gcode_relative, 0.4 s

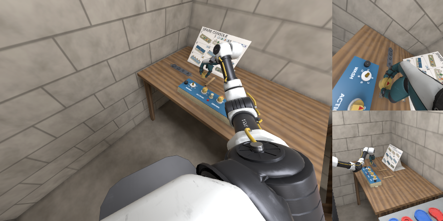R 551 -554 152, 0 0 -100, 100 8 0, 25, tips 15 26 124, 24 66 125, 6 67 125, -11 43 56, -22 42 51. Base. Head -25 52. Camera 77 -38 618, 53 -26 -81, -42 -91 1

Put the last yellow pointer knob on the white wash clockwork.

G91 G1 X12.9 Y39.5 Z-0.5 A-0.2 B0.2 C21.5 S10.5
